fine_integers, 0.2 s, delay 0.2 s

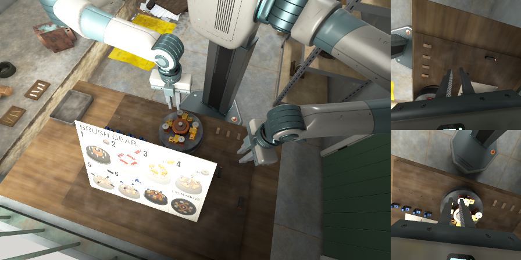R 446 52 139, 0 0 -100, -46 89 0, 20. L 461 371 126, 7 -9 -99, 76 65 -1, 22. Base. Camera 729 333 746, -37 -23 -90, -59 81 3
44580,5218,13901,-7387,30523,-16,2002,46139,37140,12638,12682,27632,-893,2248,0,0,0

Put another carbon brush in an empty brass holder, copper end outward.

54299,-4399,15448,-12733,28742,36,2002,48842,34479,7927,-1295,30739,-2154,2248,0,-6,1
